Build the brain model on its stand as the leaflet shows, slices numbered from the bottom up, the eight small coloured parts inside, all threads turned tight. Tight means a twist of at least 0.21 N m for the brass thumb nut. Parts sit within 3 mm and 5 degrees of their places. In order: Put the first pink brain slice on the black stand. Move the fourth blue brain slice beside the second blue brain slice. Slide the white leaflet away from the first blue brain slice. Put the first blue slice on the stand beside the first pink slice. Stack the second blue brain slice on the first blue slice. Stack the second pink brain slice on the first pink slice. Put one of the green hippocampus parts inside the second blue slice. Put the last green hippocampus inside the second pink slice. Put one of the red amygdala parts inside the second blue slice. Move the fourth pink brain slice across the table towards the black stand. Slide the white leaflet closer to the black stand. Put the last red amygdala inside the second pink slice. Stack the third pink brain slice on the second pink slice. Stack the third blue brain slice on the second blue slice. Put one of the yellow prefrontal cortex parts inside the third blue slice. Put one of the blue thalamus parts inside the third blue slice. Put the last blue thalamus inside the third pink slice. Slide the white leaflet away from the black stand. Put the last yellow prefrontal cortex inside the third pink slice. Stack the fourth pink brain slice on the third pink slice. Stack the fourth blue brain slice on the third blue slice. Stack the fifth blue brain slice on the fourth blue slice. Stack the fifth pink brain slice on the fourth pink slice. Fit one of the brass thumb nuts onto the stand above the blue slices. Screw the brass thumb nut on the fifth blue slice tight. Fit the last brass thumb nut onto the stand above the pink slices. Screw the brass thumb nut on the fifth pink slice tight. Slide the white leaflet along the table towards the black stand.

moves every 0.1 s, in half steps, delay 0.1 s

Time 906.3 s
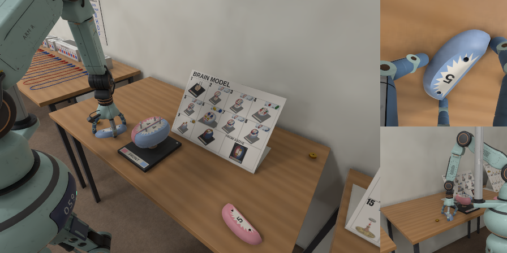C535 R419647439499600500446500584109t500469645i568539647m432539647e420502409

Rt500512501
Rt500511501i499500500m501500500
Rt500512499i499499500
Rt500515497i498497500m501498500
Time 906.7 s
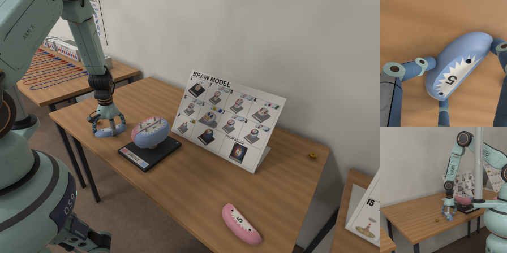C535 R419646439499600500446500584099t500480647i565539646m435539646e420502409

Rt500514495i498495501m502495501
Rt500511494i497491501m502491501
Rt500507494i497487502m503487502
Rt500502495i497483503m503484502
